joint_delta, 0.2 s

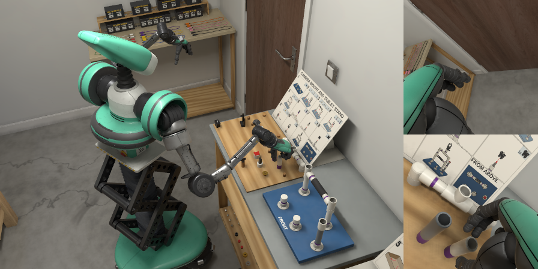R joints -14 36 33 113 27 -75 23, 388 -534 76, 1 -1 -100, 82 -58 1, 36, tips 15 21 124, 24 72 126, 6 72 125, -10 40 66, -22 39 60. L joints 65 35 -37 109 43 -105 42, 533 157 307, 0 0 -100, -100 0 0, 96, tips 15 12 123, 21 -106 124, 4 -106 125, -13 -107 122, -28 -104 102. Torso joints 285. Base. Camera -707 -1075 1298, 55 51 -66, 63 -77 -7

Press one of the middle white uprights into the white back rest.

R500499500500499502500501t500500500i500500499m500500500r500500500l501500500 B500500500
